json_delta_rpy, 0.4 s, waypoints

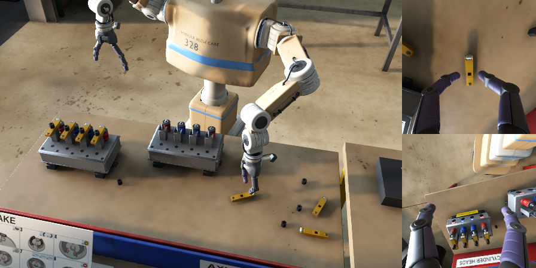R 325 -306 299, 0 0 -100, 0 100 0, 126, tips 0 -74 146, 0 74 147. L 457 361 67, 0 0 -100, 71 70 0, 34, tips 0 26 146, 0 -25 146. Base. Camera 1321 622 1142, -65 -34 -68, -47 88 1

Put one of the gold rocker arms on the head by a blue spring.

{"right": {"position": {"x": 0.0, "y": -0.1, "z": 0.0}, "rotation": {"roll": 0.1, "pitch": 0.1, "yaw": 0.0}, "thumb": {"thumb_x": 0.0, "thumb_y": 0.1, "thumb_z": 0.0}, "index": {"index_x": 0.0, "index_y": -0.1, "index_z": 0.0}}, "left": {"position": {"x": 1.1, "y": -0.1, "z": -49.9}, "rotation": {"roll": 0.0, "pitch": 0.1, "yaw": -0.5}, "thumb": {"thumb_x": 0.0, "thumb_y": 0.1, "thumb_z": 0.0}, "index": {"index_x": 0.0, "index_y": -0.1, "index_z": -0.1}}, "base": {"forward": 0.0, "left": 0.1, "turn_left": 0.0}}
